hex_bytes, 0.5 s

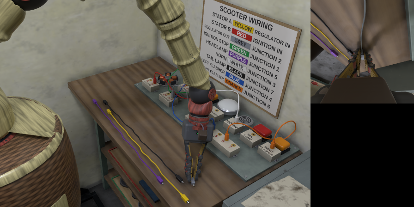R 124 782 743, -7 94 -33, 99 10 5, 11. Base. Camera 806, 0 56 83, 100 0 0

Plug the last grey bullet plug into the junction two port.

7C87E358060B91E9CFFFF800800800
